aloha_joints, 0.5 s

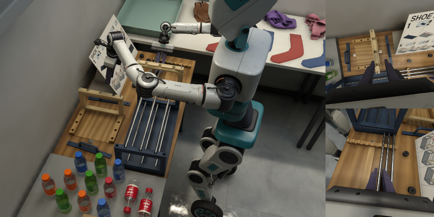R joints 45 41 -48 69 -91 83 -85, 502 -233 777, -8 51 -85, 99 15 0, 18. L joints 94 19 -88 62 -97 88 52, 629 141 984, 19 3 -98, 16 -99 0, 37. Torso joints 366. Base. Camera -28 1222 2174, 21 -63 -75, -93 -37 4
[1.644, 0.328, -1.539, 1.076, -1.685, 1.536, 0.908, 0.29, 0.787, 0.722, -0.834, 1.206, -1.597, 1.444, -1.490, 0.14, 0.366, 0.000, 0.000, 0.000]

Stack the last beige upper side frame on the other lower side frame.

[1.544, 0.243, -1.559, 0.767, -1.714, 1.400, 0.688, 0.29, 0.787, 0.721, -0.834, 1.205, -1.596, 1.445, -1.491, 0.14, 0.366, 0.000, 0.000, 0.000]
